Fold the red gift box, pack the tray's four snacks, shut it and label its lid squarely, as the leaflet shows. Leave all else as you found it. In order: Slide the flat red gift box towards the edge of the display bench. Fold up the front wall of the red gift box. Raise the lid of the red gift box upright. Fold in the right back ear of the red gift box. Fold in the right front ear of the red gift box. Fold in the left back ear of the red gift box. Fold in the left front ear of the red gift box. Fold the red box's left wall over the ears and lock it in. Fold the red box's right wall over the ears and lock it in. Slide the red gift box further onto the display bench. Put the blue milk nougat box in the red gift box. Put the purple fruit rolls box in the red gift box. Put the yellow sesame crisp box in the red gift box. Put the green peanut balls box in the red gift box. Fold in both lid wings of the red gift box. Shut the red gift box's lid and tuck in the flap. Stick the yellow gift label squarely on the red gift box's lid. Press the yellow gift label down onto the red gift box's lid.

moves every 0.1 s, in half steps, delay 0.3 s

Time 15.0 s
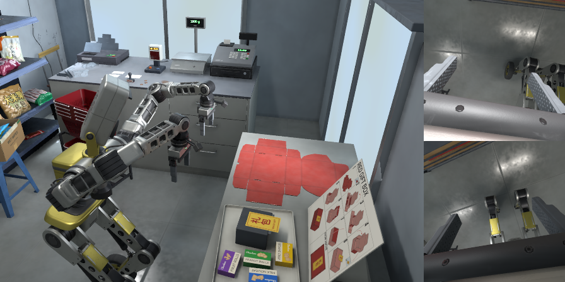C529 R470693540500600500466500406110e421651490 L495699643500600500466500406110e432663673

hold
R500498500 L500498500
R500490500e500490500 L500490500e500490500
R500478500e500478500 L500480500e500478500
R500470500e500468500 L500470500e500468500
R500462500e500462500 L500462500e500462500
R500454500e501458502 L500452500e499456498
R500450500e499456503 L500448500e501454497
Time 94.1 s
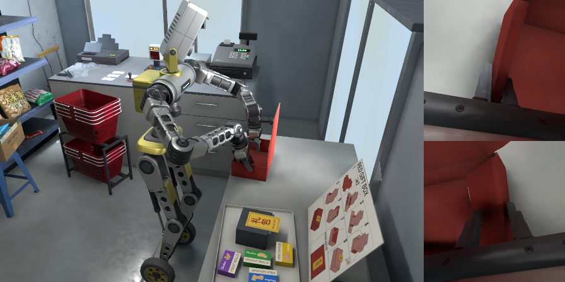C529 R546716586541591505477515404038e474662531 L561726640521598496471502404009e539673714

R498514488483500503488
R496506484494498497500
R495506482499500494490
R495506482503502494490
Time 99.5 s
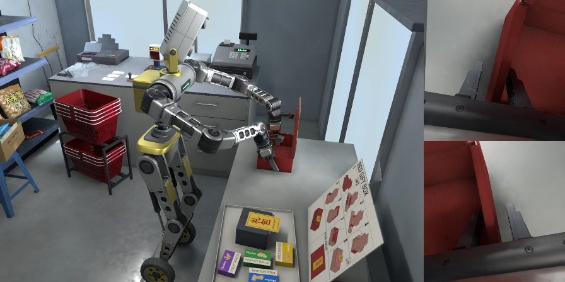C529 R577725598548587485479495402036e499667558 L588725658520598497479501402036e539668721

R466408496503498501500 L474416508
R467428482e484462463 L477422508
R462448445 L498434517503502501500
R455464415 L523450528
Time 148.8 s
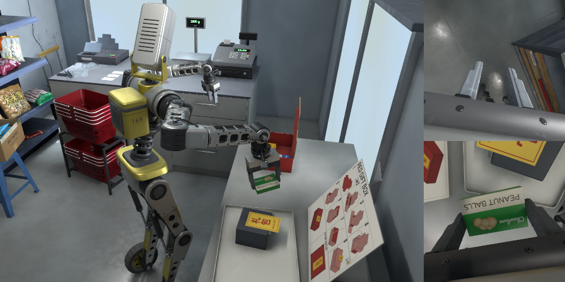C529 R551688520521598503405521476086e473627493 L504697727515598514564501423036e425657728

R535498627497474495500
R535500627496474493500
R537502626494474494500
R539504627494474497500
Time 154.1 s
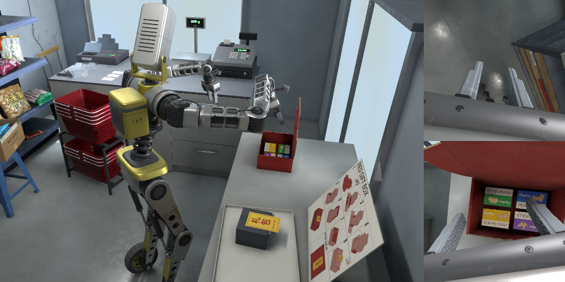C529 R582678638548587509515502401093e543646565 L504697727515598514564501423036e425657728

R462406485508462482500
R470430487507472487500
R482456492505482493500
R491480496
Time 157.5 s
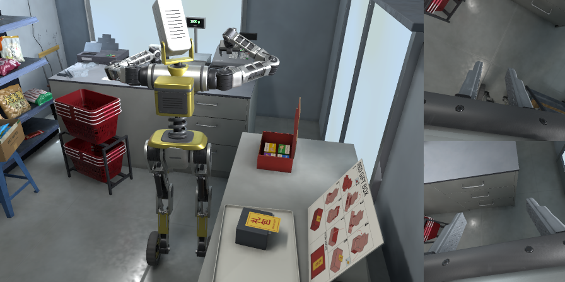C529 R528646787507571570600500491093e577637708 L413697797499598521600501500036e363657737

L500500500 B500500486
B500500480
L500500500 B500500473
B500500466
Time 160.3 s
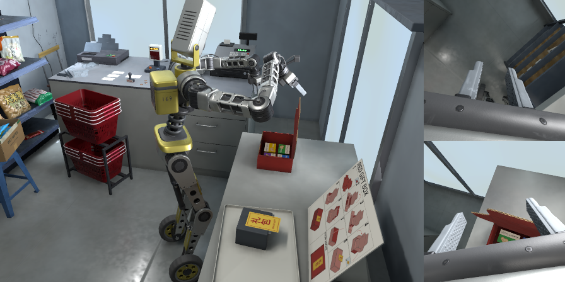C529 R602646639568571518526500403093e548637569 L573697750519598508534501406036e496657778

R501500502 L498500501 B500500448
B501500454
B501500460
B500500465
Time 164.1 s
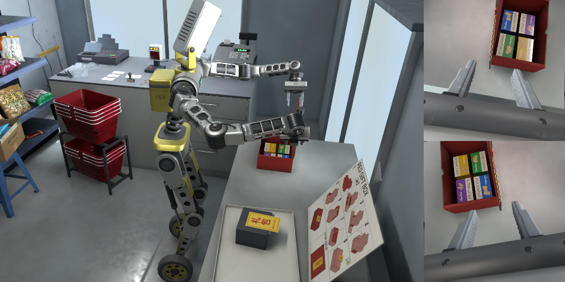C529 R588680579520574564597491479053e506652541 L607680671492574434403508521055e547656734

R507524521 L498524480
R504512511 L499512489
hold
hold
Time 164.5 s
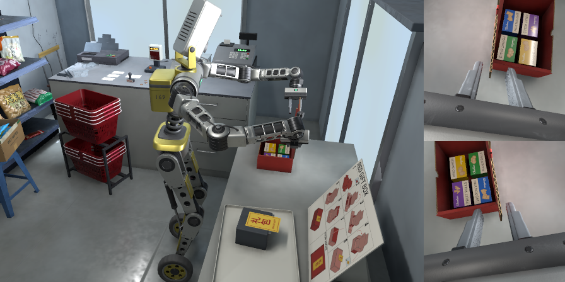C529 R590687585520574564597492479036e507655543 L607687665492574434403508521036e547659732

R500500500500500500464 L500500500499500498464
hold
L500500500500500500500
hold
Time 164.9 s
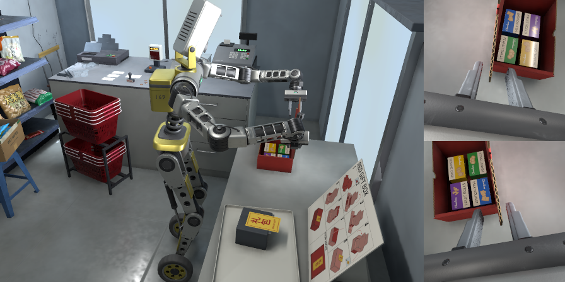C529 R590688587520574564597491479036e508655543 L607688663492574434403508521036e547659731

hold
hold
hold
hold
L498498501
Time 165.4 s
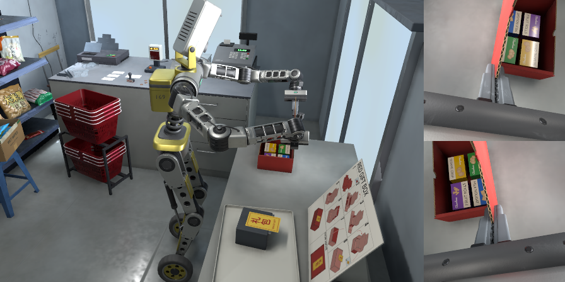C529 R590688587520574564597492479002e508655543 L607689663492574433403509521002e547660731

hold
L500498500
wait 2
R496500500500506500500 L497498499500494500500
R494500501500514500500 L494500501498486501500
R490500503502524499500 L489500501497476499500
R487502505502534499500 L485500502497466499500
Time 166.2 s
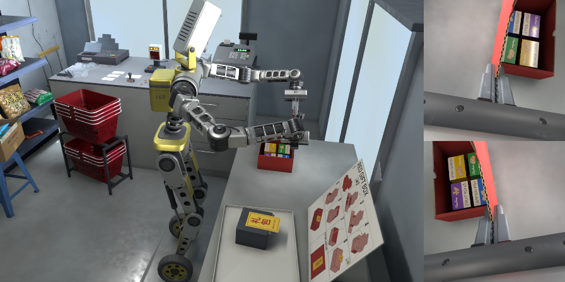C529 R590688587521574564597492478002e508655543 L607688663493574433402509520002e547659731

R483502507502544499500 L482500501497456502500
R480502509503552501500 L478502498497450502500
R480504514504558500500 L476502495497444502500
R481504515504560500500 L475502493497440502500
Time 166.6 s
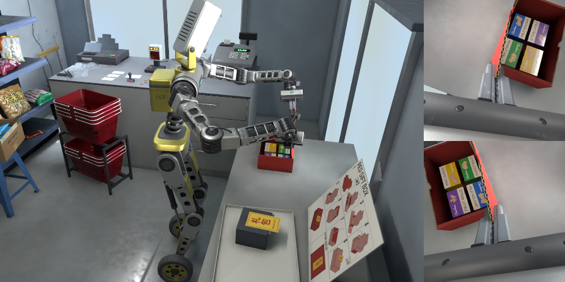C529 R588689587535573559590491458002e501655539 L604689664507573432400509499002e543664740

R483504519503558501500 L476502490497440502500
R486504520504556503500 L480502488495442503500
R487504521505558502500 L480500486495440503500
R490504524505562502500 L483502482495438503500e512514468
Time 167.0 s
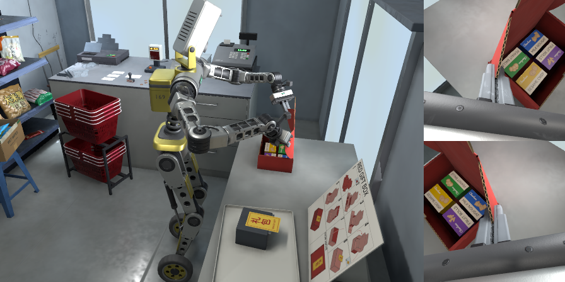C529 R584689590558570541564493423002e489653534 L599689663536570438410507457002e537668750

R493504525504564500500 L484500479494438501500
R496504525506560499500 L486500480495440498500
R497506523506554494500 L486504483494446497500
R493510520503548489500 L484506484492452491500
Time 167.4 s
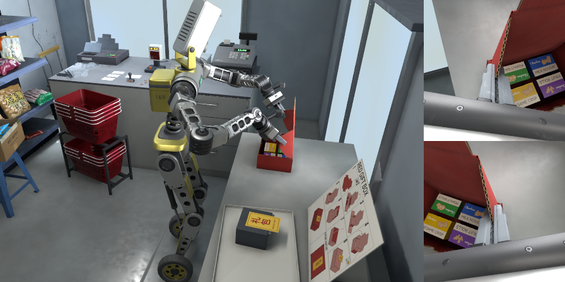C529 R581689595572568514522496403002e491654535 L595689659560568458439504421002e536671748

R489512518502538483500 L481510487491462484500
R486516515501528477500 L482514492490472478500
R483520510499516473500 L480516497490484474500
R481522506496508472500 L480518502493494472500
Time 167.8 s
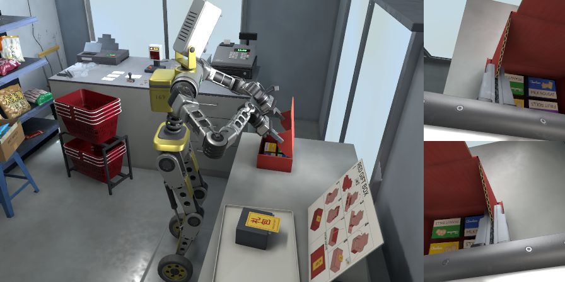C529 R580690600577562486483499401002e504663543 L592690656576563481475501403002e539677735

R481524504495502471500 L481520504495498471500e477524520
R481526504494500469500 L482522505494500469500e477522520
R483526503495500471500 L484522504494500469500e475522516
R486526503494500473500 L486522503493500472500e476522511
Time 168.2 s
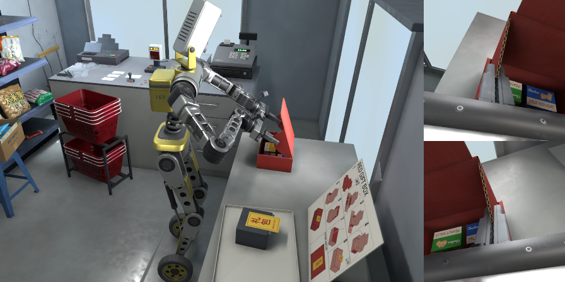C529 R576694602587544476473502404002e504671547 L587694655589544486485497401002e535684733

R488526502495500475500 L488520502494500473500
R490522503497500479500 L492518502496500477500
R492518502498500485500 L494514501497500483500
R495514503499500489500 L496510500499500489500
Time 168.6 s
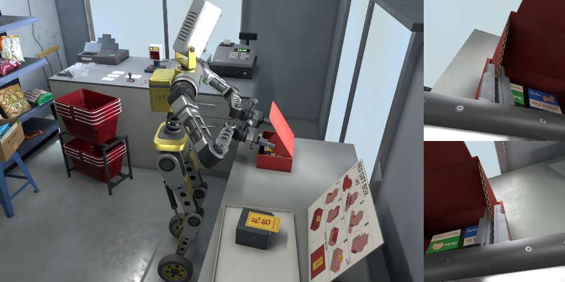C529 R572699603595521475474504404002e500678548 L584699656596521484484495401002e529689737

R498510501 L497506499499500494500
R498506501500500500500
hold
hold
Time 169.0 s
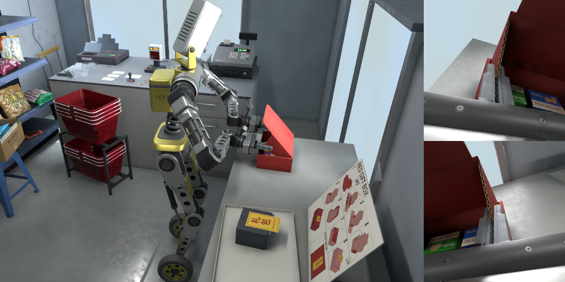C529 R571701603596508474474505404002e498682549 L582702657598509483484495401002e526693738

L502500499500500500524
hold
L500500500
hold
L489498501
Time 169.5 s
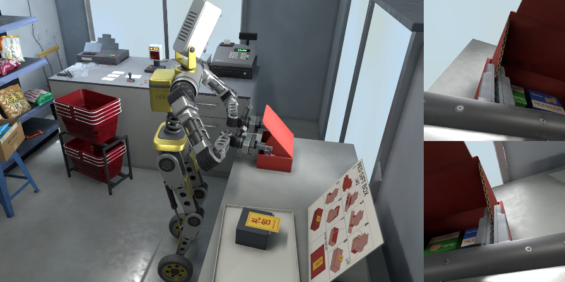C529 R571701603596508474474505404002e498683550 L582702656598508483484495401016e526693738

L471498505
L451496511501500502500e490506510
L437492515502500503500e486506517
L455482523507508512500e492488534
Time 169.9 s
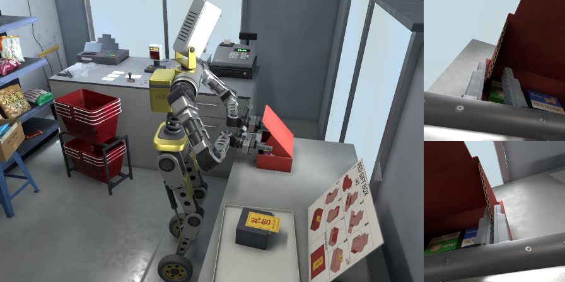C529 R571702603596508474474504404002e498683550 L581702656598508483484495401026e526693738

L493470536513520527500e509452569
L519460542516526537497e514430582
L523458537517528539500e509428573
L520456532518528536500
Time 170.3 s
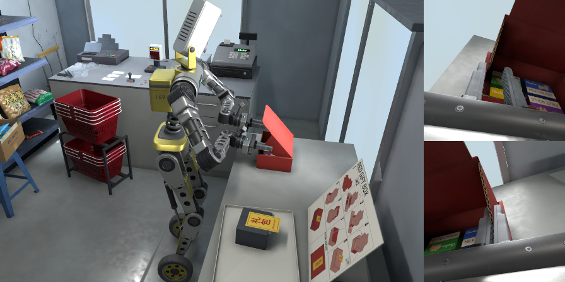C529 R571702603596508474474504404002e498683550 L570700660597514481481497402026e523693742

L517454527519526538500
L510450510523524540500
L504446495527524540500e546434483
L500440488530526541509e550458458
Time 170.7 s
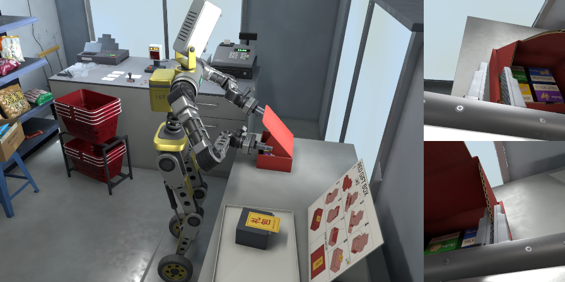C529 R571702603596508474474504404002e497683550 L575690668584542466462501408023e526677759

L500430484535532549500e562448431
L499422478540538555505e571420410
L496432464541546548500e561418401
L492458449537552534500e545420404
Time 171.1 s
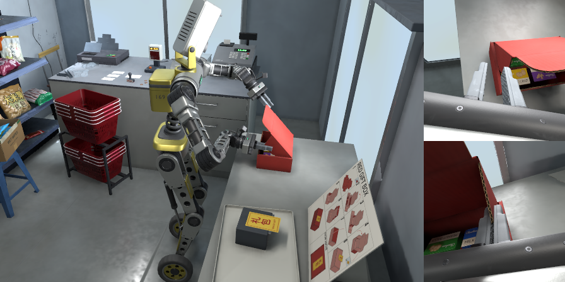C529 R571702603596508474474504404002e498683550 L576678669561571463445505417032e535663757

Re497500499 L493488439531556519500e527428418
L495504434525558511500e517452424
L496512431522560506500e512468415
L497514430521560504503e506466412
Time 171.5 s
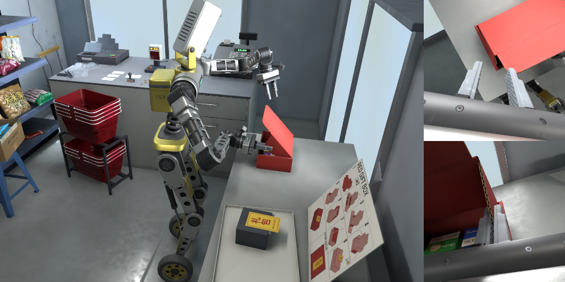C529 R571702603596508474474504404002e498683550 L576664661521595475419503441037e548645737

L497514430521560504500e499466409
L496514431521558504500
L495524438518548504500
L494536448513534502500
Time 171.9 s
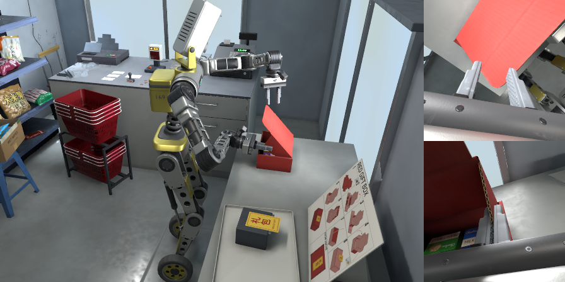C529 R571702603596507474474504404002e497683550 L575666646506599487401504484040e551636718

L485550469505518502500
L481562487500504500509
L492568498
R502502499 L509572495498500497519
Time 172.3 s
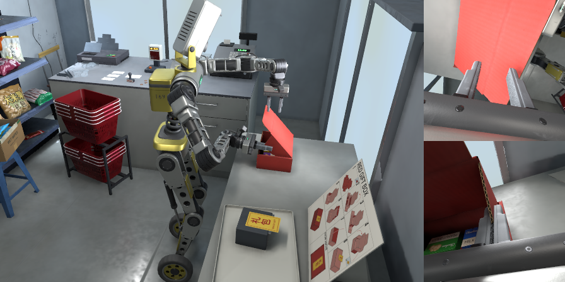C529 R571702603596508474474504404002e497683550 L574671633500600500402500520040e549633698

L527566494498500488500
L537552493494498473509
L536534494489496456500e507502537
L526518497485498442480e510496547
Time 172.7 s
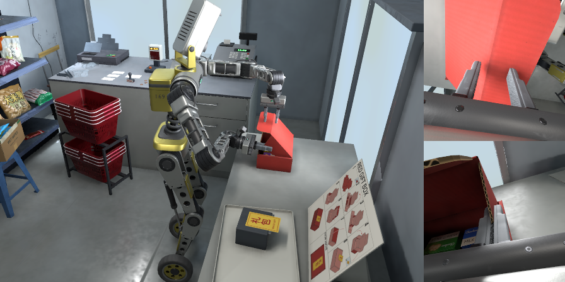C529 R571702603596507474474504404002e497683550 L571684631500600500403500523041e549641698

L521504500484498435500
L520500498484498435490
L515498498486498446490
L512496498489498460479
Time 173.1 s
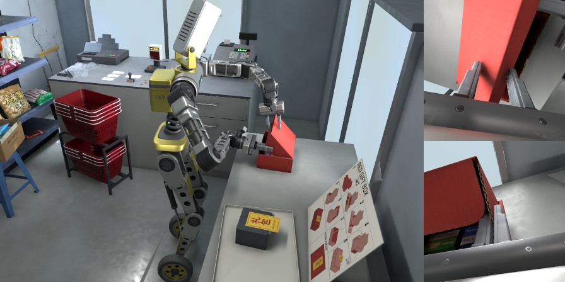C529 R571702603596508473473503404002e497683550 L577690630528596494407529522036e550642704

L509496500493498479500
L503502501497500495500
hold
hold
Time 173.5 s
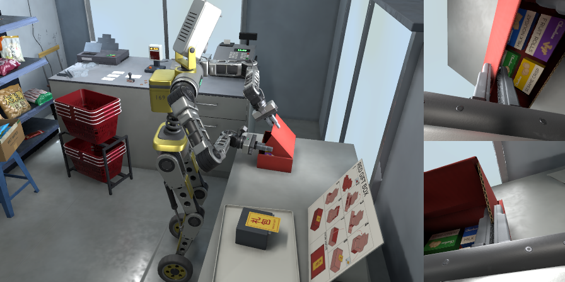C529 R571702603596508473473503404002e498683550 L579689629563576486426565518007e551642709

hold
R498500501504498500524
hold
R500500500502498499500
hold
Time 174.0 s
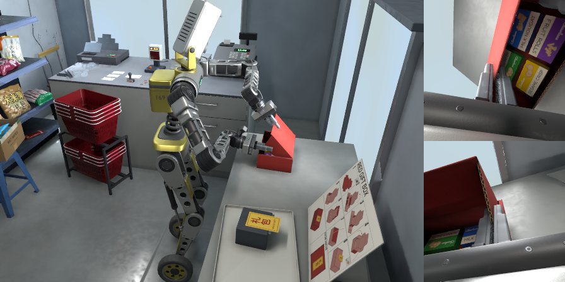C529 R571702603596509473473503404002e498683550 L579689629565575485428567518006e551642709

R498500501
R480498505e497496499
R459496509 L503504501499498503505
R442494512 L501506502503500514500
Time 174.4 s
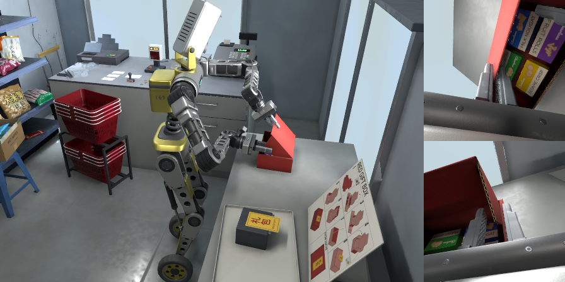C529 R571702603596509474474505404026e497683550 L579689629565575485428567518006e551642709

R439496502498502501500 L499508503507502528514
R456500467495506503500 L498510501507502537500
R480504428490512506500e469464462 L494512501508502543515
R501506396484518516500e472444454 L489516501510502547500
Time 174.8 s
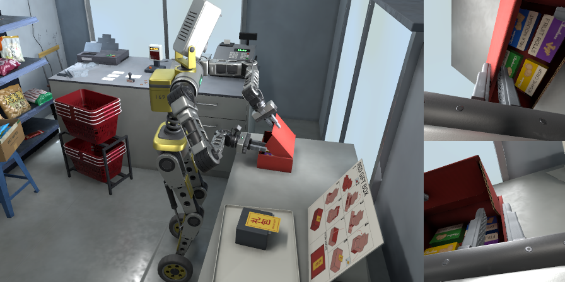C529 R562701605596509475474505404026e495684549 L580690629562577486425563519013e551642709

R515506379480526530500e475438456 L489518504512502546515
R527506372477532541500e489440467 L492526502511500544500
R534504373475536549500 L497532502511498540514
R534504373474538551500 L497540502
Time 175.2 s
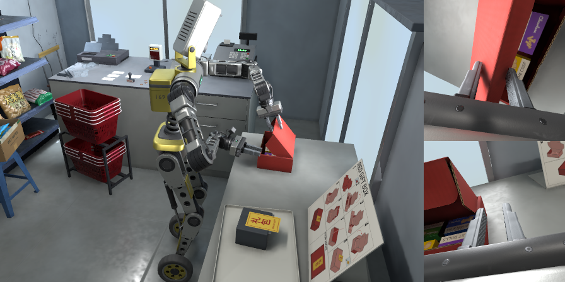C529 R557702591593512466466495406026e488677542 L578692629535593491410536524037e550642706

R528506374474540551500 L492542502500500500505
R520508372469542552500 L487546505497500486500
R512508371467542551500e533492509 L482546508497500486505
R505510371464542550500e540496514 L475532509501500502500
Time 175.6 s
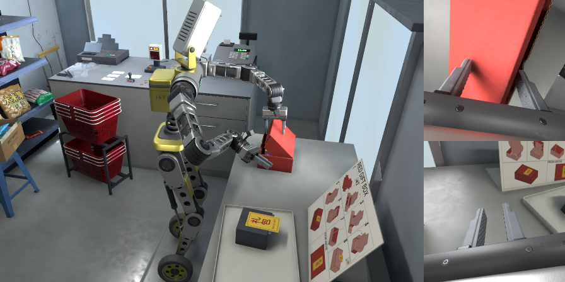C529 R564703563573532439450464421026e488666537 L577697630510599498404510525068e549646700

R502512373464542550500 L471516509505500518511
R496514378466544554500 L470512508507500524500
R490512389468544557500 L476516507507500524504
R485512408474542556500 L484520504504500516500
